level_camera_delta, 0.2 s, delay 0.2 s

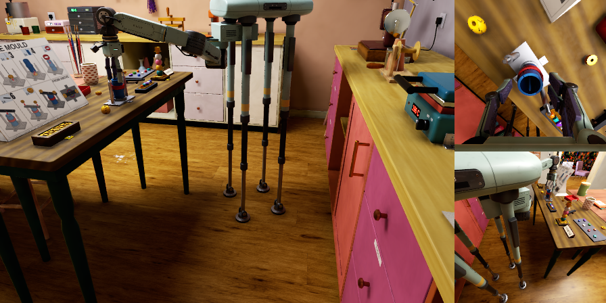R -490 309 1399, -1 100 0, -65 -1 76, 68. Base. Camera 1285, 0 43 90, 100 1 0

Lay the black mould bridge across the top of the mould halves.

R501458508500500499467 B500500500
